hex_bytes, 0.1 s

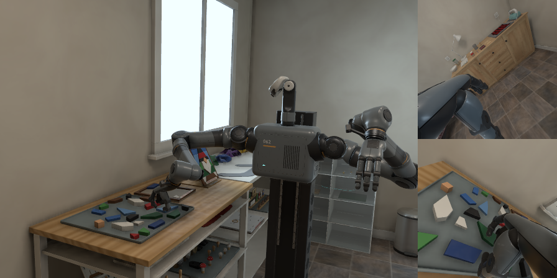R -192 537 1458, -1 100 1, -70 -1 71, 20, tips 17 21 107, 26 72 109, 6 44 75, -13 40 66. L 495 287 1077, 0 100 0, 47 0 88, 96, tips 17 13 122, 29 -106 123, 6 -107 125, -18 -107 121. Base. Camera 603, 0 15 99, 100 -3 0

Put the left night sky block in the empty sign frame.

81B7B48588017F7798CAE800800800800800800800800800800800800800800800800800800000800800800800800800800800800800800800800800800
